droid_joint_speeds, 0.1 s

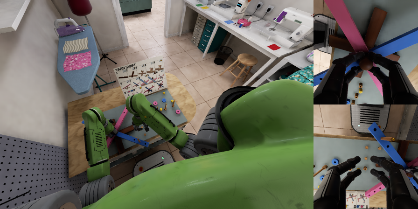R joints -30 -48 84 78 119 150 53, 337 -43 183, 0 2 -100, -9 100 2, 23, tips 18 -19 147, 18 19 147, -18 19 146, -18 -19 146. L joints -6 -41 78 64 136 126 -19, 407 160 104, 0 -1 -100, 95 32 0, 7, tips 18 13 146, 18 -11 146, -18 -9 145, -18 9 146. Torso joints 694. Base. Camera 93 -28 815, 47 -21 -86, -42 -91 0

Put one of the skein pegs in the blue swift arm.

[0.71, 0.33, -0.05, -0.44, 0.20, -0.25, -0.73, 0.82, 0.000, 0.000, 0.000, 0.000, 0.000, 0.000, 0.000, 0.000, 0.000, 0.000, 0.000, 0.000, 0.00, 0.00, 0.00, 0.00, 0.00, 0.00, 0.00, 1.00, 0.000, 0.000, 0.000, 0.000, 0.000, 0.000, 0.000, 0.000, 0.000, 0.000, 0.000, 0.000, 0.000, 0.000, 0.000, 0.00]
